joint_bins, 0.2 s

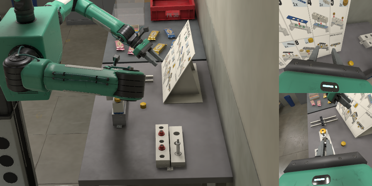R joints 89 15 -116 123 17 -28 -110, 378 159 171, 10 82 -57, 99 -12 0, 7. L joints 39 83 -63 120 -134 23 34, 560 372 160, 72 -34 -60, -43 -90 0, 44. Torso joints 705. Base. Camera 558 -1699 1195, -4 86 -51, 100 2 -5

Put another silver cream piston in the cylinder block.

129 128 128 128 128 128 128 64 128 128 128 128 128 128 128 101 128 128 128 128
